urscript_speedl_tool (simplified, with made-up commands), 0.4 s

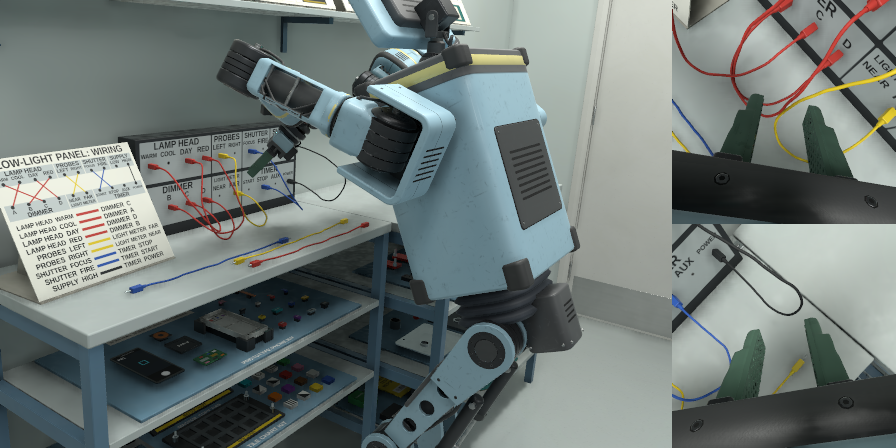R 48 271 1769, -21 78 59, 95 1 32, 36. L -190 316 1583, -68 73 -6, -6 3 100, 36. Base. Camera 1338, 1 27 96, 100 -5 0

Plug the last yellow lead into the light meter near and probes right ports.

right: speedl(in_tool([-0.163, 0.037, -0.013, -0.45, -0.02, 0.57]), a=5)
right: rq_move(172)
left: speedl(in_tool([-0.042, -0.189, 0.064, 0.49, 0.08, -0.52]), a=5)
left: rq_move(172)
set_base([0.000, 0.000, 0.000])
